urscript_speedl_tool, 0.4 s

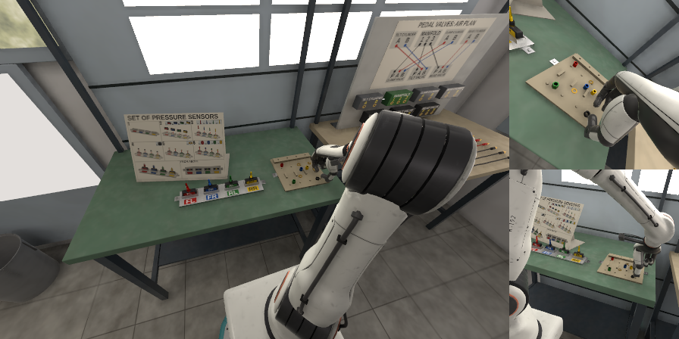R 299 595 579, 0 100 0, -37 0 93, 10, tips 24 45 155, 25 89 157, 9 62 105, -14 57 94, -31 56 84. Base. Camera 1492, 0 70 72, 100 0 0

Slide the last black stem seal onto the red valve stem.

speedl(in_tool([0.001, 0.002, 0.019, 0.00, 0.00, 0.00]), a=5)
rq_move(237)
set_thumb([0.000, 0.000, 0.000])
set_index([0.000, 0.000, 0.000])
set_middle([0.000, 0.000, 0.000])
set_ring([0.000, 0.000, 0.000])
set_little([0.000, 0.000, 0.000])
set_base([0.000, 0.000, 0.000])
